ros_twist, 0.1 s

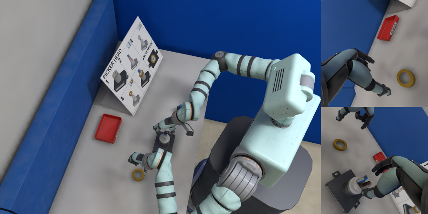R 388 112 151, 0 -1 -100, 82 57 0, 48, tips 13 9 105, 18 70 106, 4 69 105. L 401 307 139, 2 20 -98, -100 -3 -2, 50, tips 13 3 105, 13 -82 105, 5 -37 62. Base. Camera 117 615 1397, 25 -42 -87, -83 -56 3

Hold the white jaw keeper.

right_twist: {linear: {x: 0.002, y: 0.004, z: -0.115}, angular: {x: 0.00, y: 0.00, z: 0.00}}
right_gripper: {position: 0.048}
right_thumb: {thumb_x: 0.000, thumb_y: 0.000, thumb_z: 0.000}
right_index: {index_x: 0.000, index_y: 0.000, index_z: 0.000}
right_middle: {middle_x: 0.000, middle_y: 0.000, middle_z: 0.000}
left_twist: {linear: {x: -0.003, y: 0.000, z: 0.089}, angular: {x: -0.51, y: 0.03, z: 0.14}}
left_gripper: {position: 0.050}
left_thumb: {thumb_x: 0.000, thumb_y: 0.000, thumb_z: 0.000}
left_index: {index_x: 0.000, index_y: 0.000, index_z: 0.000}
left_middle: {middle_x: 0.000, middle_y: 0.000, middle_z: 0.000}
cmd_vel: {linear: {x: 0.000, y: 0.000}, angular: {z: 0.00}}
